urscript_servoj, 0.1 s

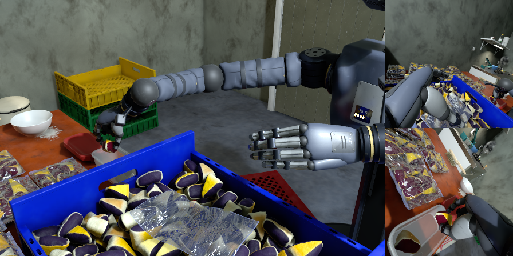R joints 78 49 -66 70 32 -97 68, 639 -510 814, -9 -19 -98, 49 -86 12, 7, tips 21 34 125, 21 77 126, 5 35 74, -9 33 67, -19 35 61. L joints 52 18 -16 105 -118 67 -134, 587 30 1013, 7 -88 -47, -92 13 -37, 96, tips 15 12 123, 21 -106 124, 4 -106 125, -13 -107 122, -28 -104 102. Torso joints 484. Camera 1107 398 1352, -58 -68 -44, -75 66 -1
servoj([1.3569, 0.8624, -1.1604, 1.2192, 0.5573, -1.6885, 1.1846]) # right
rq_move(236) # right
set_thumb([0.021, 0.034, 0.125]) # right
set_index([0.021, 0.077, 0.126]) # right
set_middle([0.005, 0.035, 0.074]) # right
set_ring([-0.009, 0.033, 0.067]) # right
set_little([-0.019, 0.035, 0.061]) # right
servoj([0.9013, 0.3082, -0.2761, 1.8408, -2.0580, 1.1616, -2.3471]) # left
rq_move(0) # left
set_thumb([0.015, 0.012, 0.123]) # left
set_index([0.021, -0.106, 0.124]) # left
set_middle([0.004, -0.106, 0.125]) # left
set_ring([-0.013, -0.107, 0.122]) # left
set_little([-0.028, -0.104, 0.102]) # left
set_torso([0.484])

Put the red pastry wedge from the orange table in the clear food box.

servoj([1.3052, 0.9148, -1.1528, 1.2913, 0.5577, -1.6209, 1.1967]) # right
rq_move(244) # right
set_thumb([0.021, 0.036, 0.125]) # right
set_index([0.021, 0.075, 0.126]) # right
set_middle([0.005, 0.035, 0.075]) # right
set_little([-0.019, 0.035, 0.060]) # right
servoj([0.9023, 0.3072, -0.2776, 1.8419, -2.0602, 1.1623, -2.3451]) # left
